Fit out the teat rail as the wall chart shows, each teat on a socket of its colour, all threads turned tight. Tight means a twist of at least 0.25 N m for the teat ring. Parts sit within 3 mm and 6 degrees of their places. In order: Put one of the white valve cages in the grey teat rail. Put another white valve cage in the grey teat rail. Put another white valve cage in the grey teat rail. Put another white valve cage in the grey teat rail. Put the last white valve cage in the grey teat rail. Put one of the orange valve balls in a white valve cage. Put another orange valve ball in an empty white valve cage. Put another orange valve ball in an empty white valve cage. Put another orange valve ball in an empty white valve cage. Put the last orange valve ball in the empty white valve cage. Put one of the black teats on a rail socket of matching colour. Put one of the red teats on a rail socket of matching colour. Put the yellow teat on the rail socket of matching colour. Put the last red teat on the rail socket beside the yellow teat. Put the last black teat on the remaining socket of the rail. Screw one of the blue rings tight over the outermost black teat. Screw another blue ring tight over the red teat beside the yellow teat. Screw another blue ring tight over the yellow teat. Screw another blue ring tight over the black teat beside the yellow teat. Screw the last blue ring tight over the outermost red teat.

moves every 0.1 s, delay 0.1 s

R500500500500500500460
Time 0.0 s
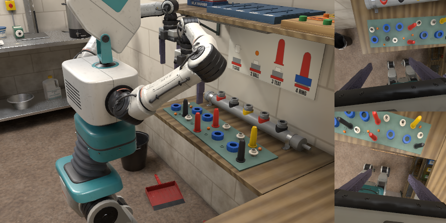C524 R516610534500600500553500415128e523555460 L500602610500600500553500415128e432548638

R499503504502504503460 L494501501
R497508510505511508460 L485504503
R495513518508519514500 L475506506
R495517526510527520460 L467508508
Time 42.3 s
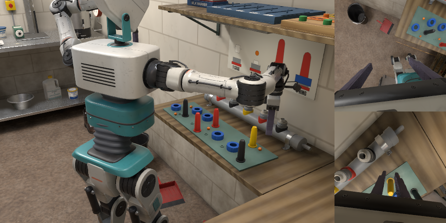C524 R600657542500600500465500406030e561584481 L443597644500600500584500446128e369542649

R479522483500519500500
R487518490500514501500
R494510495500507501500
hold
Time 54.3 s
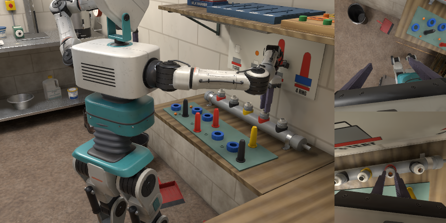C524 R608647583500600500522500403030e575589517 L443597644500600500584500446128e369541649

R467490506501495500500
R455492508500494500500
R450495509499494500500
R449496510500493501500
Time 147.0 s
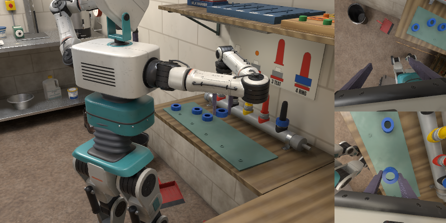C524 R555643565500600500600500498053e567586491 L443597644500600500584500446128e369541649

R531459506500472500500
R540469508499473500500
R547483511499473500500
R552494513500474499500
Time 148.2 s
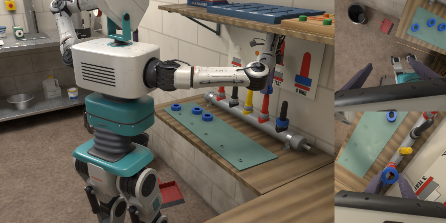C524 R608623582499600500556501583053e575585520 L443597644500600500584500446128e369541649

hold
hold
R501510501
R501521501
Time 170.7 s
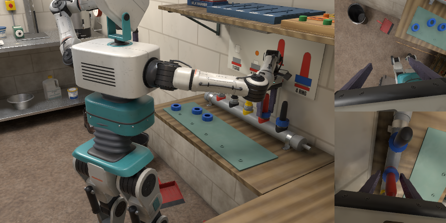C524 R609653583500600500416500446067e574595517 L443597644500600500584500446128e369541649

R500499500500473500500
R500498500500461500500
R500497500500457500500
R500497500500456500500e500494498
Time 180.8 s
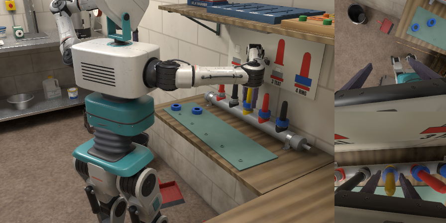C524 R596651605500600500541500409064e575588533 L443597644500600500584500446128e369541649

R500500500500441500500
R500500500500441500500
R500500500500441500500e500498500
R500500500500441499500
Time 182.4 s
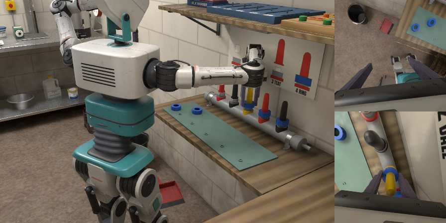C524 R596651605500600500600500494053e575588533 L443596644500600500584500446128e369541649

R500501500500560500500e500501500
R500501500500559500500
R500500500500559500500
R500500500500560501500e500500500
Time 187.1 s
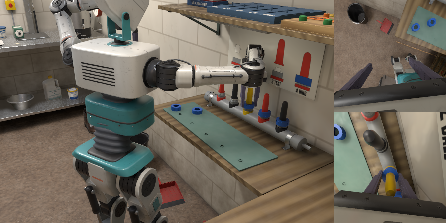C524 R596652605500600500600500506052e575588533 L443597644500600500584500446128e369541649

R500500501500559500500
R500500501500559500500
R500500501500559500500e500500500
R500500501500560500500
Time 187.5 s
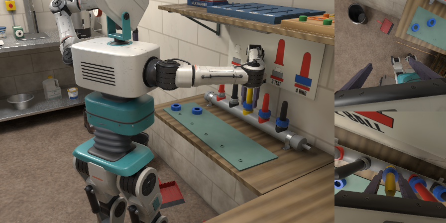C524 R596652605500600500558500418052e575589533 L443597644500600500584500446128e369541649

R500500501500560500500
R500500501500559500500e500498500
R500500501500559500500
R500500501500559500500
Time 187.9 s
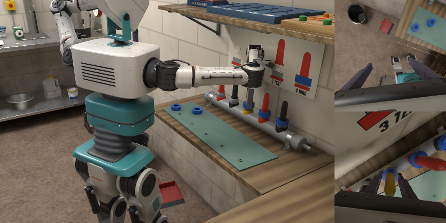C524 R596652605500600500472500404052e575588533 L443596644500600500584500446128e369541649

R500500501500559500500
R500500501500559500500e500500501
R500500501500556500512
R500500501501536500500
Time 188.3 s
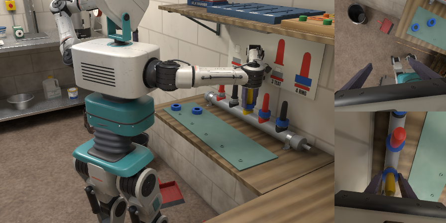C524 R596652605500600500408500462052e575589534 L443596644500600500584500446128e369541649

R501500501501511500500
R500500500500479500500
R500500500499454500500e500498502
R500500500500443500500
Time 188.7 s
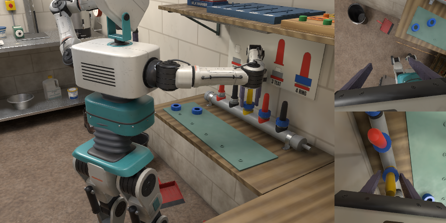C524 R596652606500600500402500479064e575589533 L443597644500600500584500446128e369541649

R500500500500441500500
R500500499500440500500e500499499
R500500500500440500500
R500500500500441500500
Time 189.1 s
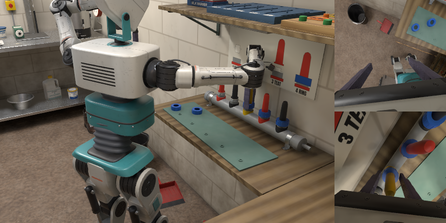C524 R596652605500600500454500411064e575589533 L443596644500600500584500446128e369541649

R500501500500441500500e501498502
R500500500500441500500
R500499500500441499500
R500499500500441500500
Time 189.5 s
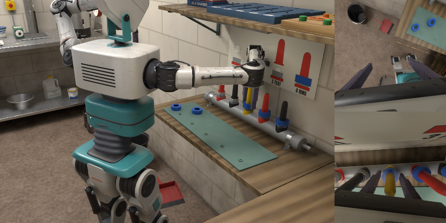C524 R596652606500600500541500409064e575588533 L443597644500600500584500446128e369542649

R500500500499441500500e500496502
R500500500500441500500
R500500500500440500500
R500501500500441499500
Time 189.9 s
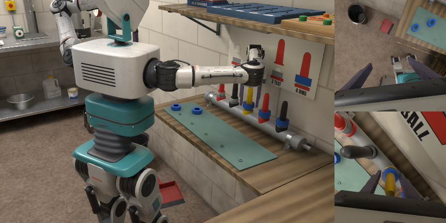C524 R596652606500600500597500475064e575587533 L443596644500600500584500446128e369541649

R500500500500441499500
R500500500500441500500e500498499
R500500500500445500482
R500500500500464500500
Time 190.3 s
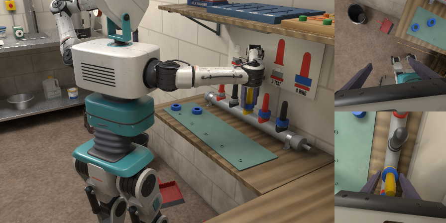C524 R596652606500600500586500551064e575588533 L443597644500600500584500446128e369541649

R500500500500489500500
R500500500500521500500
R500500500500546500500
R500500501500557500500e500498500
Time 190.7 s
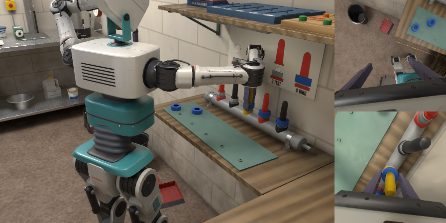C524 R596652605500600500568500573053e575588533 L443597644500600500584500446128e369541649

R500500501500559500500
R501500501500559500500
R501500501500560500504
R501500501500560500500e500499500
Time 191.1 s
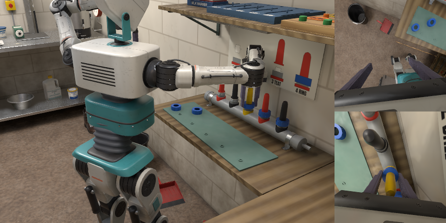C524 R596652605500600500600500495053e575588533 L443597644500600500584500446128e369541649

R501500501500559500500
R501500501500559500500
R501500501500559500500
R501500501500560500500e500499500
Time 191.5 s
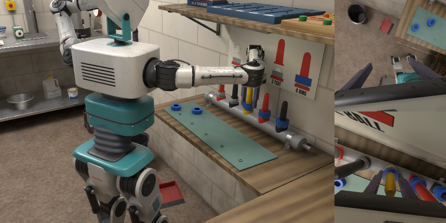C524 R596652605500600500558500418053e575588533 L443597644500600500584500446128e369541649

R501500501500560500500
R501500501500559500500
R501500501500559500500
R501500501500559500500e500499500
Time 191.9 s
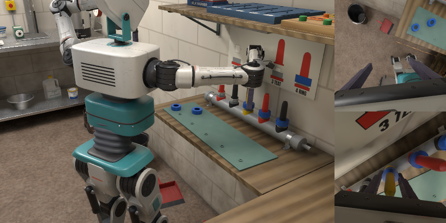C524 R596652605500600500472500404053e575589533 L443597644500600500584500446128e369541649

R501500501500559500500
R501500501500560500500
R501500500500556500511e500500500
R501500500500536500500
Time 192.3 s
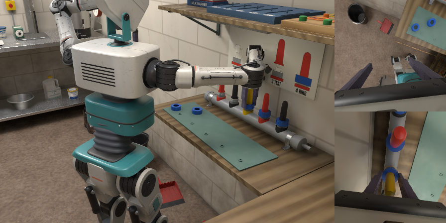C524 R596652605500600500408500462053e575589533 L443597644500600500584500446128e369541649

R501500500500515500500
R501500501500504500500
hold
hold
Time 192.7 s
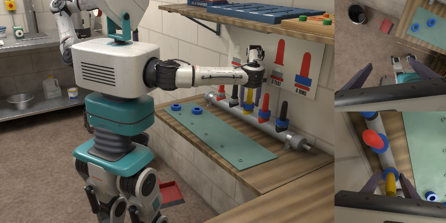C524 R596652606500600500400500495064e575589533 L443597644500600500584500446128e369541649

hold
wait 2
R500500499500476500500
R500500499500451500500
R500500500500443500500e500498499
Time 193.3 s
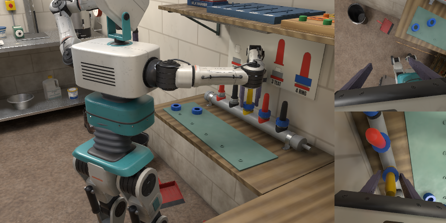C524 R596652606500600500402500480064e575589533 L443597644500600500584500446128e369541649

R500500500500443500500
R500500500500442500500
R500500500500442500500e500498500
R500500500500442500500
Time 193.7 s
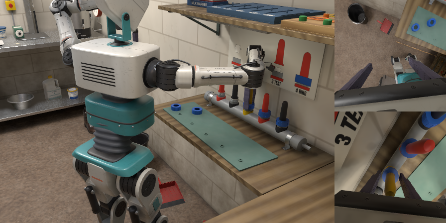C524 R596652606500600500442500418064e575589533 L443597644500600500584500446128e369541649

R500500500500442500500
R500500500500442500500
R500500500500442499500e501497502
R500500500500443499500
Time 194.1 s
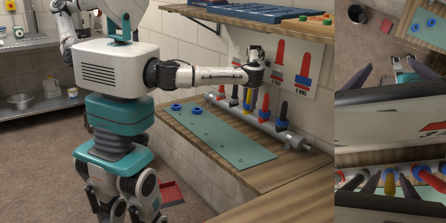C524 R596653605499600500537500407064e575589533 L443597644500600500584500446128e369541649

R500500500500443500500
R500500500500442500500
R500500500500442500500
R500500500500442500500e500497500
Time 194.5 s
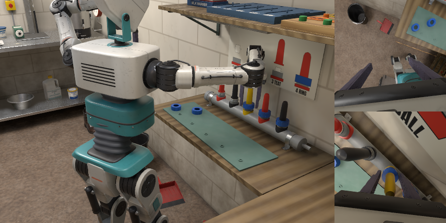C524 R596653606500600500595500469064e575589533 L443596644500600500584500446128e369542649

R500500500500442500500
R500500500500442499500
R500501500500447499479
R500500500500467500500
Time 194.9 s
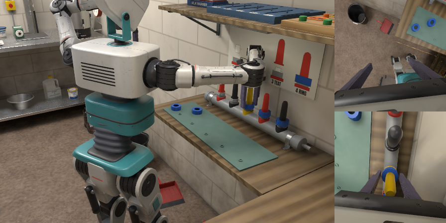C524 R596653605500600500585500553064e575588533 L443597644500600500584500446128e369541649

R500500500500488500500
hold
hold
hold
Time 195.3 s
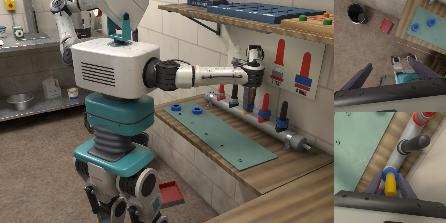C524 R596653605500600500565500576052e575588533 L443597644500600500584500446128e369541649

R501500501500504500500
R501500501500522500500e500497500
R501500501500541500500
R501500501500551500500
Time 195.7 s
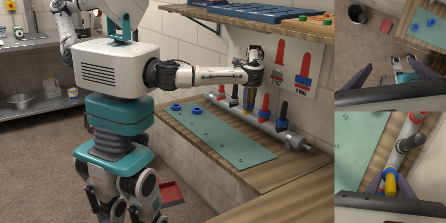C524 R596653605500600500575500566052e575588533 L443597644500600500584500446128e369541649

R501500501500553500500
R501500501500552500500e500499500
R501500501500552500500
R501500501500553500500
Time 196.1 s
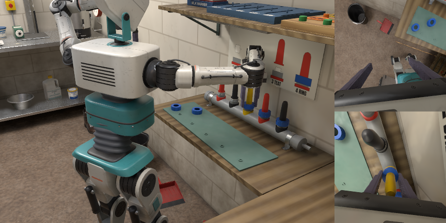C524 R596653605500600500600500496052e575588533 L443597644500600500584500446128e369541649

R501500501500553500500
R501500501500552500500e500498500
R501500501500552500500
R501500501500553500500
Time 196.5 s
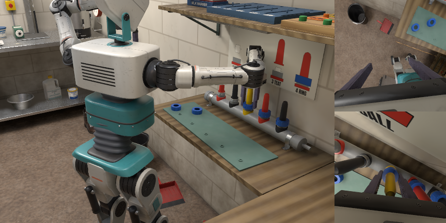C524 R596653605500600500568500426052e575588533 L443596644500600500584500446128e369541649

R501500501500553500500
R501500501500552500500
R501500501500551500500e500498500
R501500501500544500500
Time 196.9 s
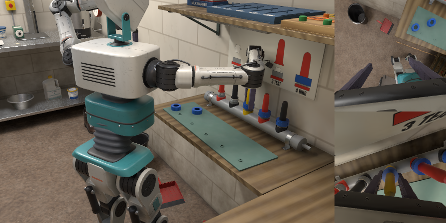C524 R596653605500600500496500400052e575589533 L443596644500600500584500446128e369541649

R501500501500535500500
R501500501500526500500
R501500501500519500500
R501500501500514500500
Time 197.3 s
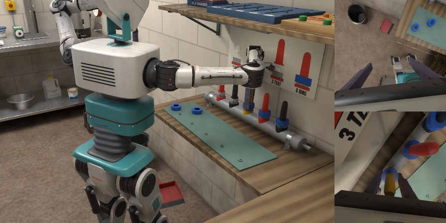C524 R596653605500600500446500416052e575589533 L443597644500600500584500446128e369541649

R500500501500511500500
R500500501500508500500
hold
hold
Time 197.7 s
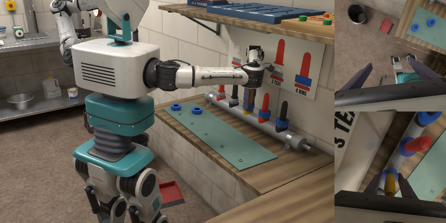C524 R596653605500600500437500422053e575589533 L443597644500600500584500446128e369541649

R500500501500504500514
hold
hold
hold
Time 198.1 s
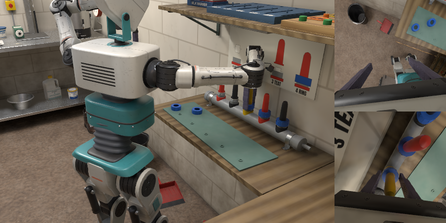C524 R596653605500600500435500424067e575589534 L443597644500600500584500446128e369541649

R500499500500491501500
R500497500500471500500
R500497500501458500500e501496499
R500497500501455500500
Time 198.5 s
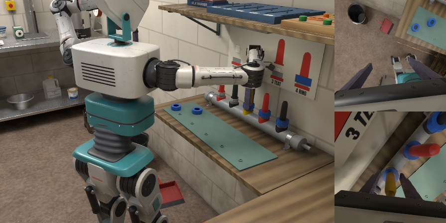C524 R596652606500600500459500409067e575589534 L443597644500600500584500446128e369541649

R494497500500465500500
R483497502500483500500
R470499505
R458501510500499500500
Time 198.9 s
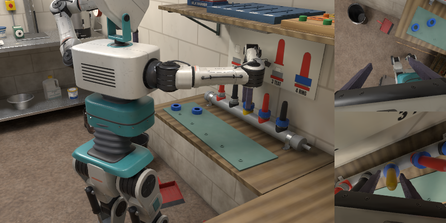C524 R591651606500600501499501400067e575588533 L443596644500600500584500446128e369542649

R452503516499493500500
R452505520499483500500e498501520
R453508524500475501500e497500523
R455510526500470501500
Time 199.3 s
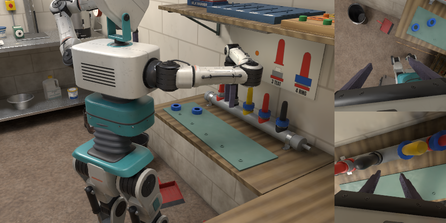C524 R573652612501600500511500401067e574589537 L443596644500600500584500446128e369541649

R456511527500467501500
R457511529500466501500
R458512529501466500500
R459513528501468500500
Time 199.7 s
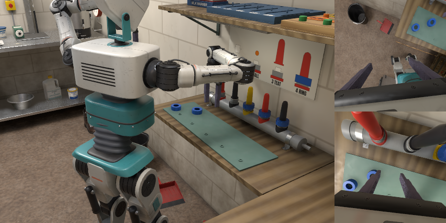C524 R551657625500600500562500422067e571591551 L443597644500600500584500446128e369541649

R465514524500472500500
R475513518500478500500e489503522
R485510510501486501500
R494505504
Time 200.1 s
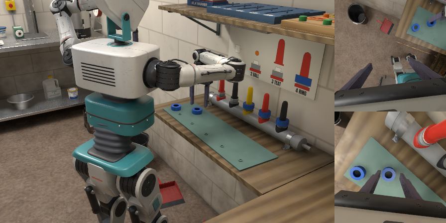C524 R537663634500600500587500451067e565594564 L443597644500600500584500446128e369541649

R499501501500499500500
hold
hold
R499507496
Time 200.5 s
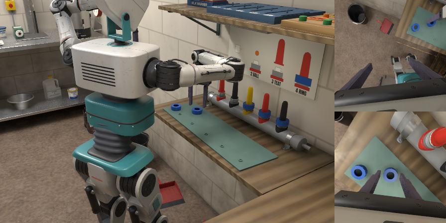C524 R536664635500600500589500454067e564594565 L443597644500600500584500446128e369541649

R498514492
R499517493
R500516497500500500480
R500510500
